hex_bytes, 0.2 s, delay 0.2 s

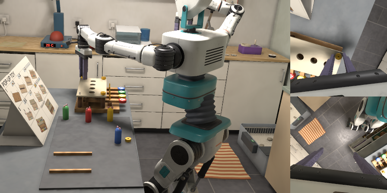R 253 382 2083, 0 100 0, -63 0 -78, 128. L -310 583 1846, 0 100 1, -54 -1 84, 35. Base. Camera 693, 2 35 94, 100 -7 0

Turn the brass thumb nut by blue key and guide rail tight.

8008008008008008000007FD7FF8017F181225CB93800800800
